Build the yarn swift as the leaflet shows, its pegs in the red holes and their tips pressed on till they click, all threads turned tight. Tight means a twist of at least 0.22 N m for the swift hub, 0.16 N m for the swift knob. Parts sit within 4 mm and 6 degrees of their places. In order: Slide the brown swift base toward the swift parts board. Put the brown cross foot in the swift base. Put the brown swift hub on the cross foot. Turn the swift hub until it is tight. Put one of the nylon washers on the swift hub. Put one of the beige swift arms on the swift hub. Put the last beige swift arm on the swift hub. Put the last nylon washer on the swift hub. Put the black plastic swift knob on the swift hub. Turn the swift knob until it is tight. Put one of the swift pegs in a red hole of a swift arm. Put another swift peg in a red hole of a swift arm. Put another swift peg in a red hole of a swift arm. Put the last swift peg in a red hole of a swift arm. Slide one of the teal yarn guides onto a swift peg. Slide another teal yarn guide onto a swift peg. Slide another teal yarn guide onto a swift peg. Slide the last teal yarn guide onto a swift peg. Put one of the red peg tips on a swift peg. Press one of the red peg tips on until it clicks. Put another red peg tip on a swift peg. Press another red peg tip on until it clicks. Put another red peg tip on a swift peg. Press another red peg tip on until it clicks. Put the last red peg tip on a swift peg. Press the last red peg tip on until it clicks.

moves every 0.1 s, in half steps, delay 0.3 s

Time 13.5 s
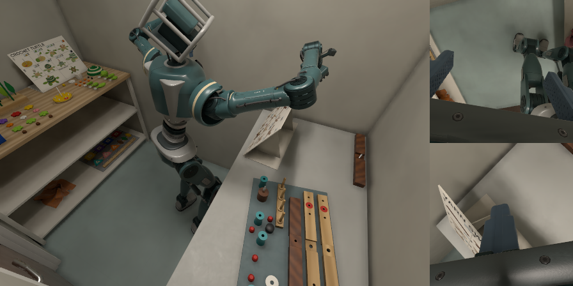C546 R621633473545585527551500414000e565589391 L455632570500600500561500421110e388610573

R562566414504520489500
R562566414504520491500
R561568412504518491500
R559568412502518489500
R559568412502520489500
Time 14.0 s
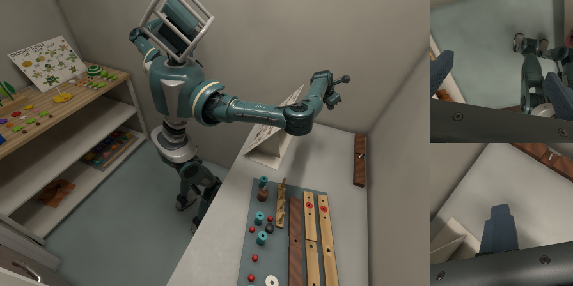C546 R637651449557580521534500406000e564604377 L455632570500600500561500421110e388610573

R560568414502520489500
R560570414502518489500
R560572414502518489500
R558572414502518489500
R556572417500518490500e515528518
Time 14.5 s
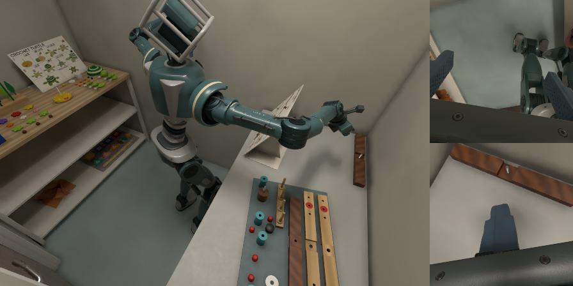C546 R654670425566574512518500402000e561613371 L455632570500600500561500421110e388610573

R553576423500516490500e519536527 Le500502502
R549576432501516492500
R534564451501512494500
R520548474501506496500
R510526490
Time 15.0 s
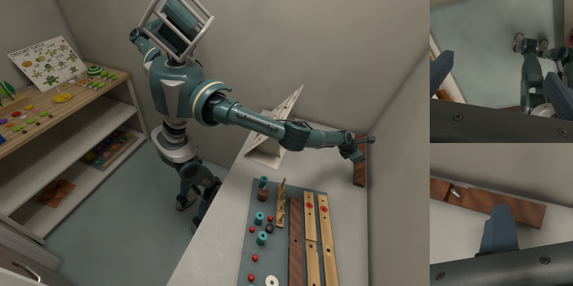C546 R669690402574567501502500400000e564620375 L455632570500600500561500421110e388611573

R504508497
hold
hold
R506518497
R509536492
R508540490
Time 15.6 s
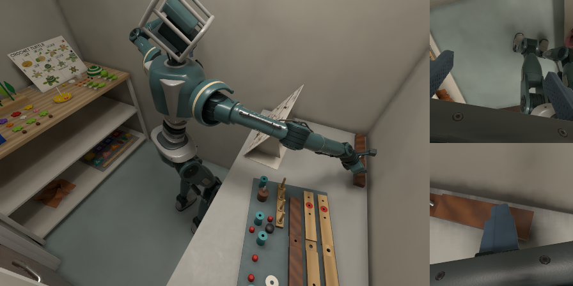C546 R672699396575566498498500400000e568626381 L455632570500600500561500421110e388611573

R507534493
R504528497
R502522498
R500512500
R500504500500502500500
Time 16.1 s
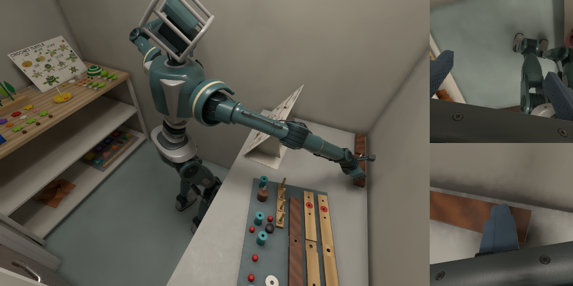C546 R674707395575566499498500400000e569630386 L455632570500600500561500421110e388611573

R500502500
hold
hold
R500508500
R498510498
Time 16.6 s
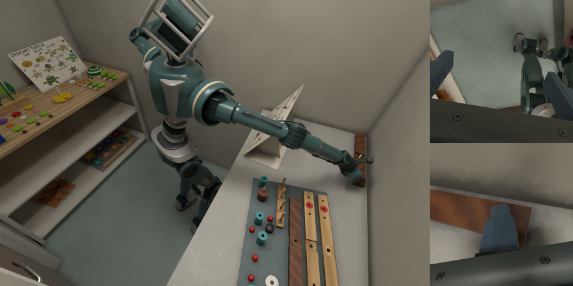C546 R674709394576566498497500400000e570633388 L455632570500600500561500421110e388611573

R490512500498498502500
R483512497499496504500
R475512496499494506500
R469512496499494508500
R461512497500492510500
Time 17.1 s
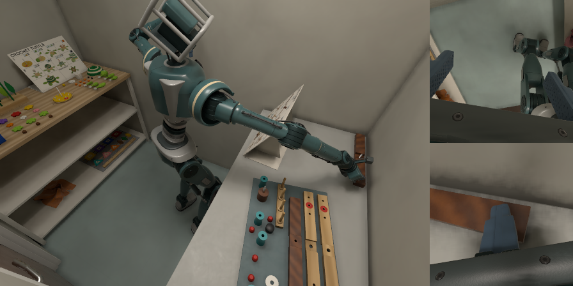C546 R673709394576565498498500400000e570633388 L454632570500600500561500421110e388611573

R453512496500490512500
R447512497500488512500
R445510500498488513500
R443510502498488513500
R444510504498488513500
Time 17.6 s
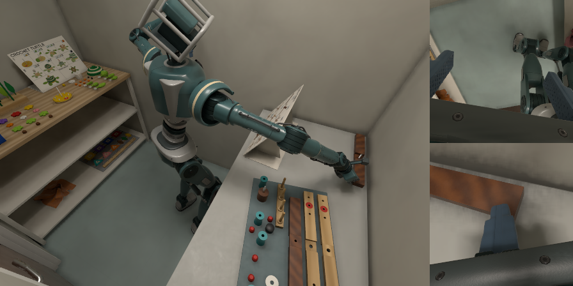C546 R664710393571570504505500400000e566628379 L455632570500600500561500421110e388611573

R446508504498488513500
R446508506498488513500
R444508506498488513500
R444508506498488513500
R448504507500488512500
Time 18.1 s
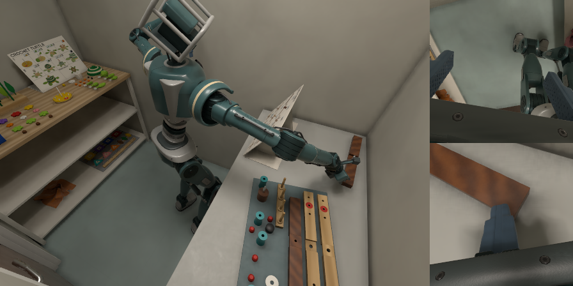C546 R649710394563577510516499401000e558624366 L455632570500600500561500421110e388611573

R453498511500488510500
R459502508497490509500
R467508506497492507500
R482508503
hold
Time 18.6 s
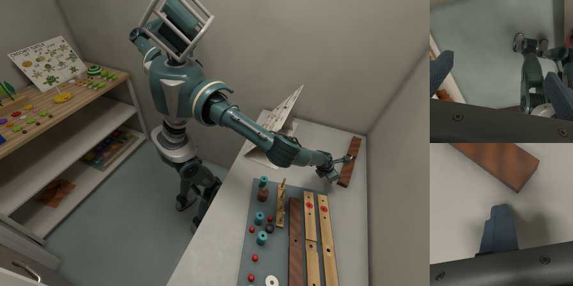C546 R637710396555582515526500403000e552622360 L455632570500600500561500421110e388611573

hold
hold
R500482500500500500540
R506466499500496500540
R528466497502484500540
R550478497502474500540
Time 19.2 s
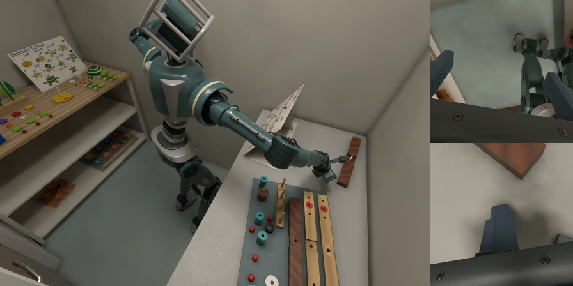C546 R634711396553584515528500404000e551622359 L455632570500600500561500421110e388611573

R563486499502468498540
R564490496502466498540
R560494497501468496536
R551496499503472495500
R538498499504478497500
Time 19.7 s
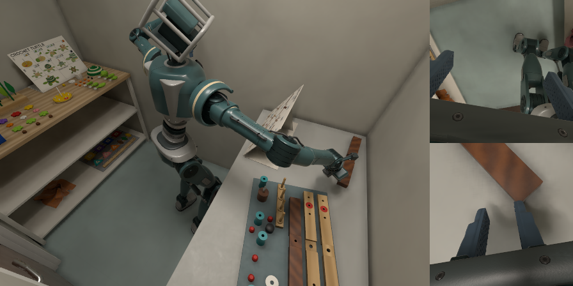C546 R643705395549583524543500410036e553622361 L455632570500600500561500421110e388611573

R520500500
R506500501500496498500
hold
hold
R500526500
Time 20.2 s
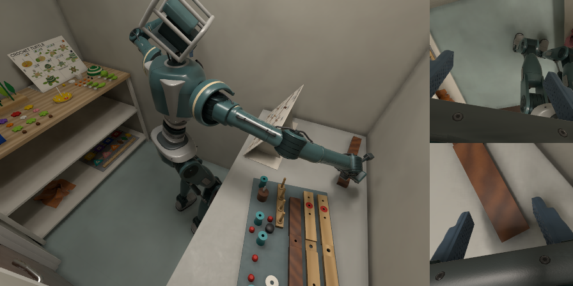C546 R655704395544582536562501421072e562627372 L455632570500600500561500421110e388611573

R500550500500498500500
R500554502
R500542502
R493522505496500503500
R484508511493500505500
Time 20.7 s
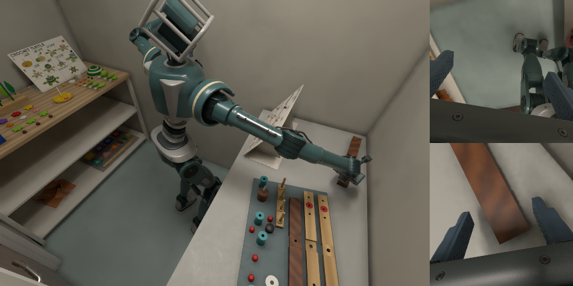C546 R655709395544582536563501422072e563630375 L455632570500600500561500421110e388611573

R477500516493500507500
R471500521492500510492
R468502526490500512500
R465502531490500514500
R465502531490500514500
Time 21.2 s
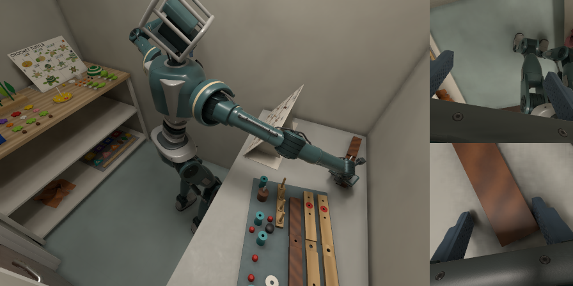C546 R652715397541585534563500422073e564631376 L455632570500600500561500421110e388611573

R467502530490500514490
R471502530490500512500
R473502529490500510500
R478500524492500510500
R483500519496500509500
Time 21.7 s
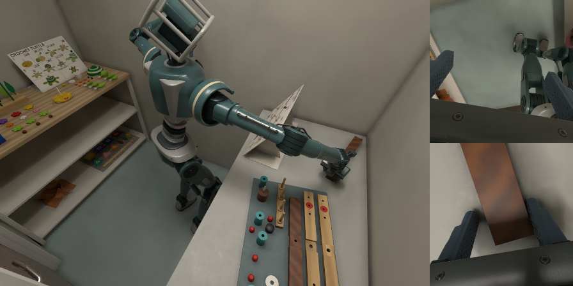C546 R642715405530592525563500422055e564625375 L455632570500600500561500421110e388611573

R492500512497500505500
hold
hold
R500500500500500500480
hold
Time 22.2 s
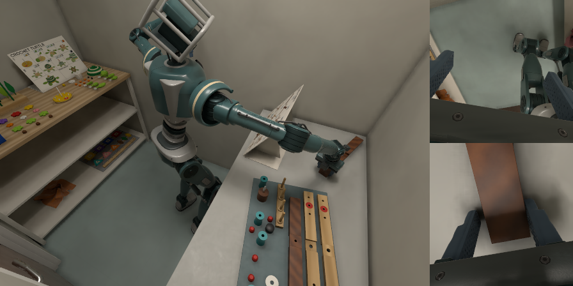C546 R638716410524595519563500422055e565623376 L455632570500600500561500421110e388611573

hold
hold
hold
hold
R483500497500502502500
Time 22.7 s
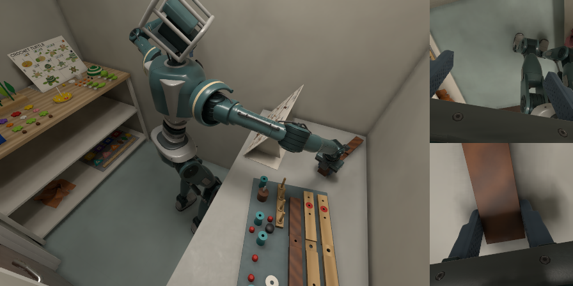C546 R638716410524595519563499422044e565623376 L455632570500600500561500421110e388611573

R467500496499506504500e483498475
R452500491495510507500e478498467
R445502490494512509500
R443502490494514509500
R441502490494514511500
R439502489494512511500
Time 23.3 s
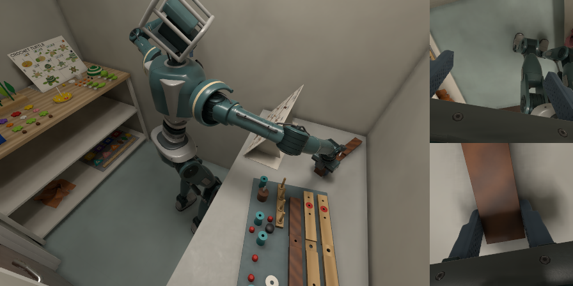C546 R632716410523596516559500420044e562623372 L455632570500600500561500421110e388611573

R439500489494512511500
R441500490496514513500
R441500490496514513500
R441500490494514513500
R441500490494514511500
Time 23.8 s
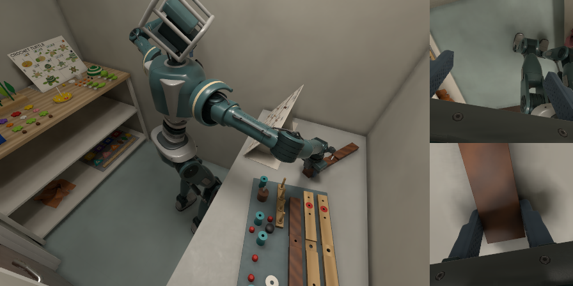C546 R616716407518598509549499413044e556622364 L455632570500600500561500421110e388611573

R441502490496514511500
R444502492496512513500
R444500492496512513500
R446500492496512511500
R456500494497510509500e479504487
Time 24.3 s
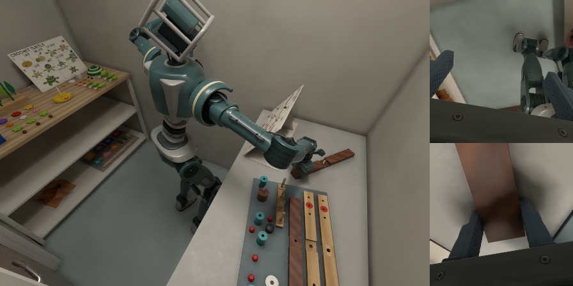C546 R601715405510599504537500407044e549622358 L455632570500600500561500421110e388611573

R469502496497508509513e486506492
R481500497
R494500499500502502500
hold
hold
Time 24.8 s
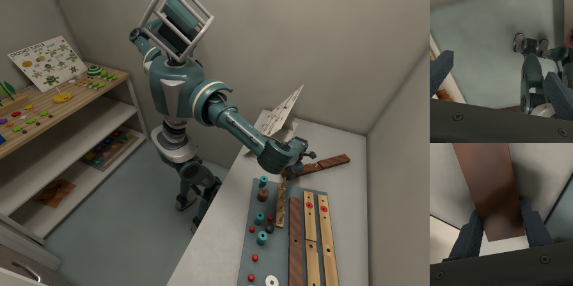C546 R588716403503600501528500404047e544622354 L455632570500600500561500421110e388611573

hold
R500474500
R502450498500502500500
R504444489500510500500
R510450476500518502492
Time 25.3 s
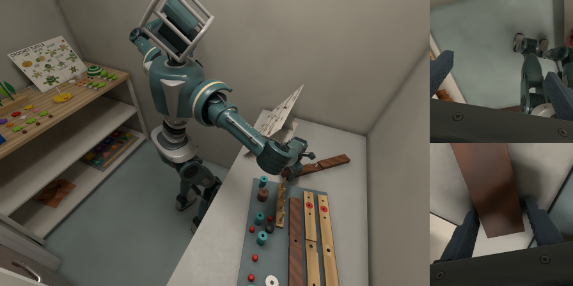C546 R587715403502600501527500404057e544622354 L455632570500600500561500421110e388611573

R522456453500534502500
R531458433500550500500
R533462423498560500500e467512484
R530466421498562502500
R526468420500564502500
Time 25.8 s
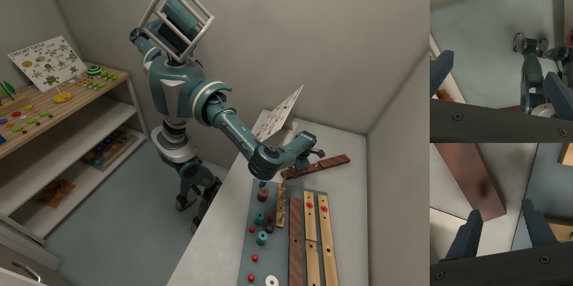C546 R591701395502600501508501400049e537623349 L455632570500600500561500421110e388611573

R518472420500564502500
R509474417500564500500
R503476418500566500500e472506489
R491478418498568502500e470508489
R483478420498566502500e468510490
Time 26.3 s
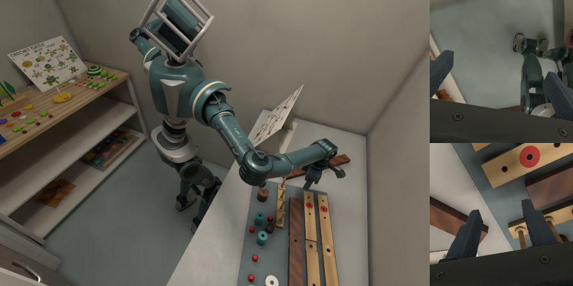C546 R597692373501600500450500413049e529625345 L455632570500600500561500421110e388611573

R474482423500566500500e461510489
R466486425500566500500e455504488
R458488426500564500500e451504489
R452492427500564502500e450508491
R451498430500562502500e450506493
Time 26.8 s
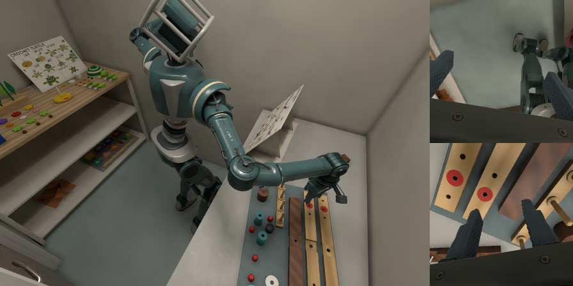C546 R593686351500600500408500460049e520627342 L455632570500600500561500421110e388611573

R452506438500556502500e452504494
R461518452500542500500e465506496
R476524470500528500500e480510500
R489516486
hold
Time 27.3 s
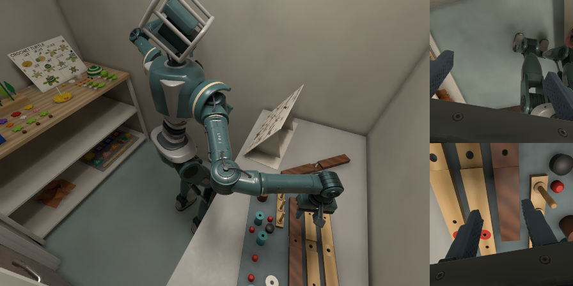C546 R580685333500600500401500516049e507628340 L455632570500600500561500421110e388611573

R500500500498500500500
R500500502
R500500502500500500500
R500504500500500500504
R500522500
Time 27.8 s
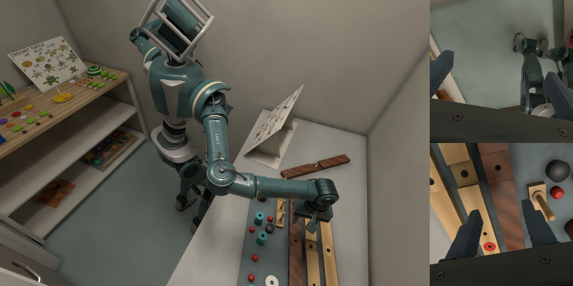C546 R578688330500600500403500524049e504629340 L455632570500600500561500421110e388611573

R500546500
R500566502e507518503
R500576502500502500500e509524504
R498566502e511522504
R498548500
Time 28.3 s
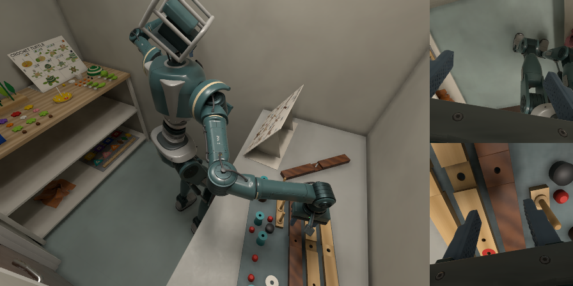C546 R578697330500600500403500524053e504631340 L455632570500600500561500421110e388611573

R500524500
R500508500
hold
hold
R500512500
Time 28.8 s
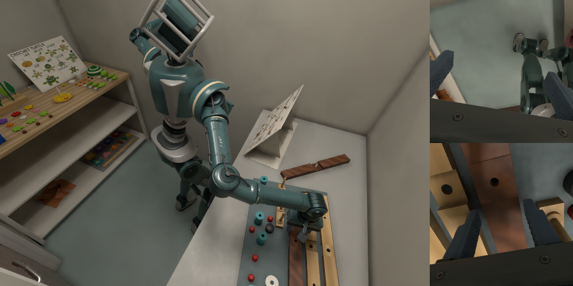C546 R578708330500600500403500525053e506635341 L455632570500600500561500421110e388611573

R500526500
R500530502
R500526500
R500514500
hold
hold
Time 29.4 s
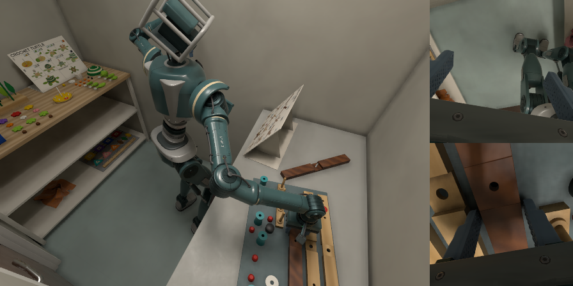C546 R578713330500600500403500525053e507636341 L455632570500600500561500421110e388611573

R500502500500500500481
hold
hold
hold
hold
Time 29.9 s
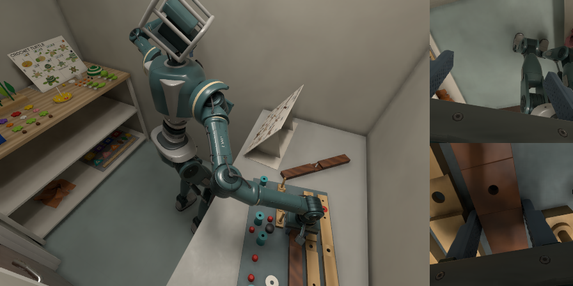C546 R578714330500600499403500525045e507636341 L455632570500600500561500421110e388611573

R500502500
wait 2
R500478500
R500456502e491488496
R509450515500498500500e500492498
R520454531500496500500
R537462556500490500500
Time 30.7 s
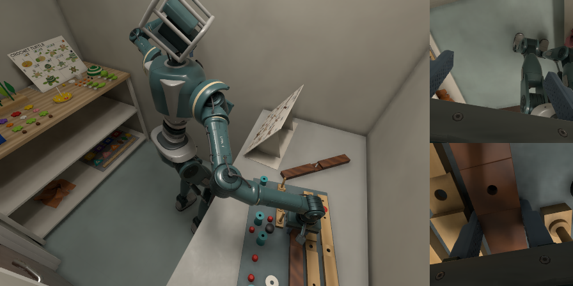C546 R578711330500600500403500525044e507635341 L455632570500600500561500421110e388611573

R548470575500486500500
R556476585500486500500e556492508
R555480588500486500500e559496512
R555484588498484500500e568490516
R557486587498484500500e573486521
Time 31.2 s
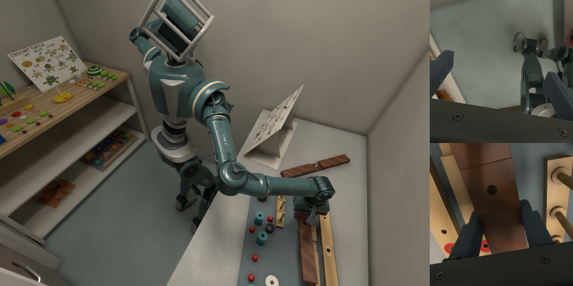C546 R587701344500600500402500517044e511632341 L455632570500600500561500421110e388611573

R557488589500486500500
R557490589500486500500
R557492589500486500500
R557492587500486498500
R557494587500484498500
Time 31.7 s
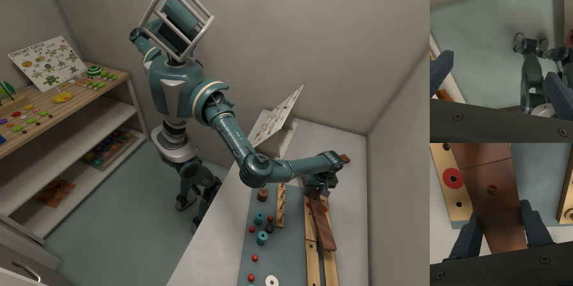C546 R602698369500600500400500504044e530629346 L455632570500600500561500421110e388611573

R558496587500484500500
R557498587498486500500
R557500589498486498500
R557502589500486498500
R557506589500486498500
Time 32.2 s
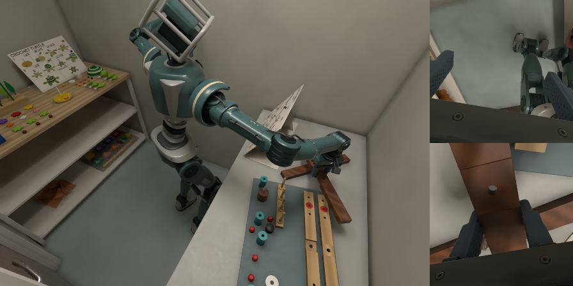C546 R618698393499600500401499490044e552620360 L455632570500600500561500421110e388611573

R556512585500486498500
R553516580500486500500
R540522562500490500500
R526526540500494498500
R513518516
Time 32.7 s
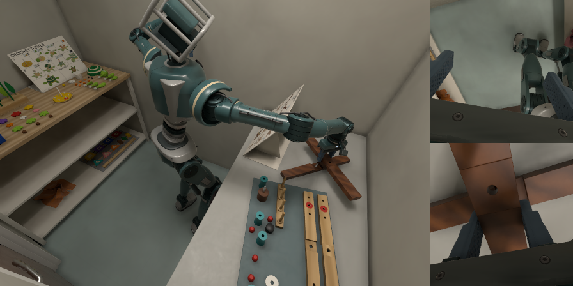C546 R633700417500600500403500476044e569618383 L455632570500600500561500421110e388611573

hold
hold
hold
hold
R500498500498498500500
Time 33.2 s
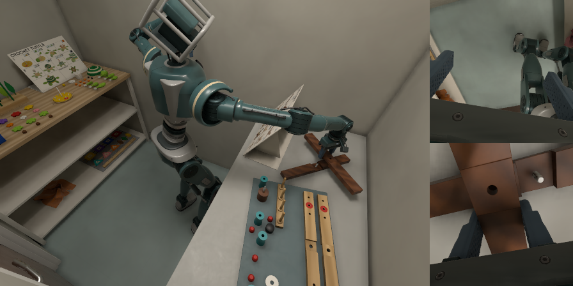C546 R638705424500600500404500472044e574622396 L455632570500600500561500421110e388611573

R500496498
hold
hold
hold
R473502497
R446508496498500498500
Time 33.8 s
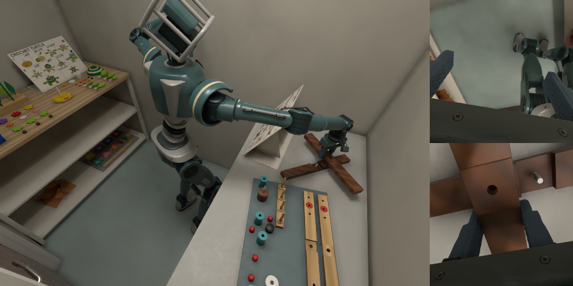C546 R638705424500600500404500472044e574622396 L455632570500600500561500421110e388611573

R440514493498498498500
R448518495
R469514497
R489506498
R500502500
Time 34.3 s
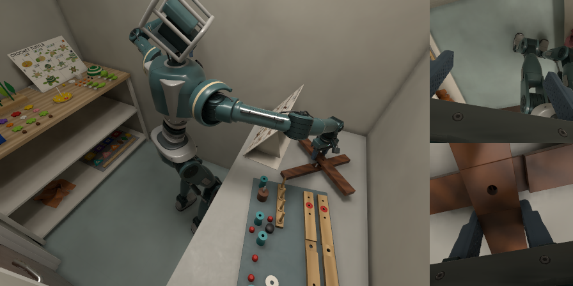C546 R627708423501600499404500471044e570620386 L455632570500600500561500421110e388611573

hold
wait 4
R498500502
hold
R498502500
R500504500
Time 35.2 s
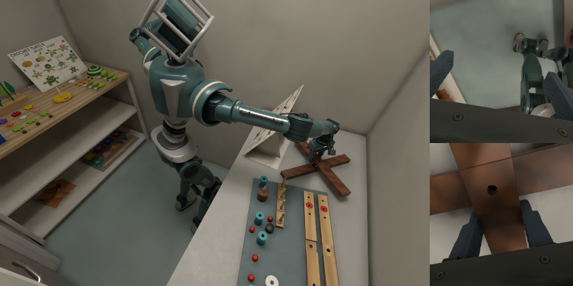C546 R625709423500600499404500471044e570620385 L455632570500600500561500421110e388611573

R500506500
R500506500
R500506500
R500508500
R500498500
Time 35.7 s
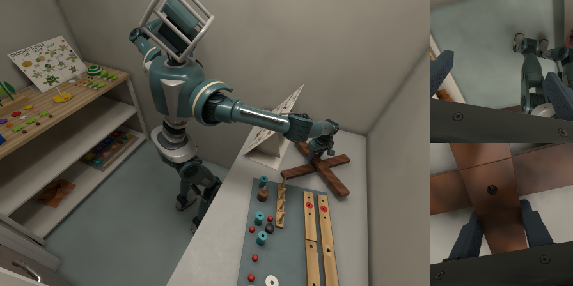C546 R625710423500600499404500471044e570621386 L455632570500600500561500421110e388611573

hold
hold
hold
hold
hold
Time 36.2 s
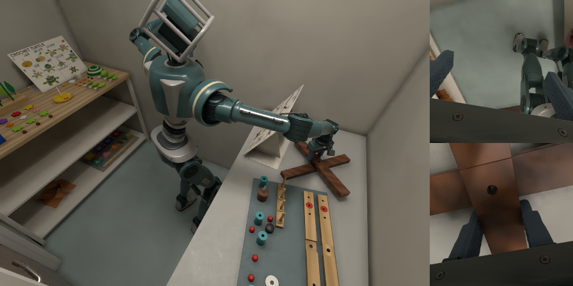C546 R625710424500600499404500471044e570621386 L455632570500600500561500421110e388611573

R500500498
R502500498
hold
R500500502
hold
R498502502
hold
R496502501
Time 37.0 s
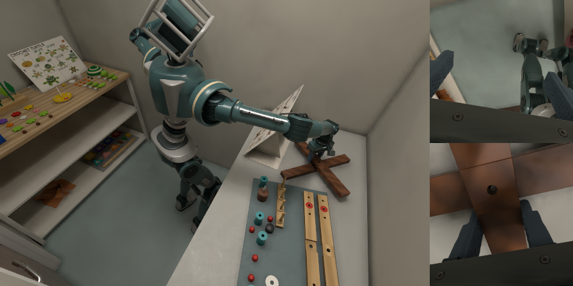C546 R625710423500600499404500471044e570621386 L455632570500600500561500421110e388611573

hold
R498502498
R500502498
hold
R502504498
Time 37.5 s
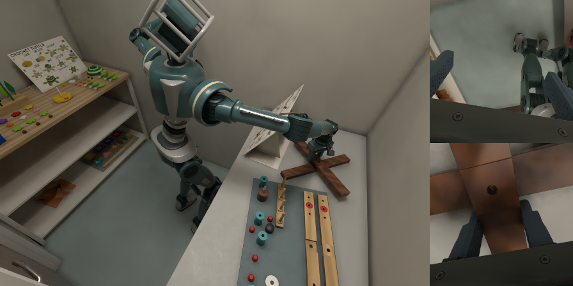C546 R625710424501600499404500470044e570621386 L455632570500600500561500421110e388611573

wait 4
R500498498
R500494498
R502492500
hold
hold
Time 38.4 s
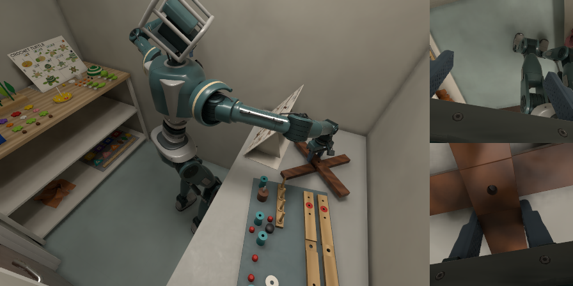C546 R625710423500600498404500471044e570621386 L455632570500600500561500421110e388611573

hold
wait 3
R498500502
hold
hold
hold
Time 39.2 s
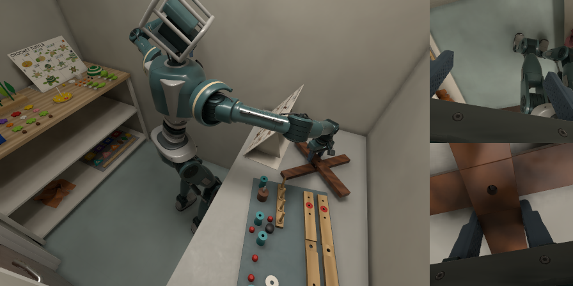C546 R625710423500600499404500471044e570621385 L455632570500600500561500421110e388611573

hold
R500502500
R500506500
R500506500
R502506498
R502506498
R500506500
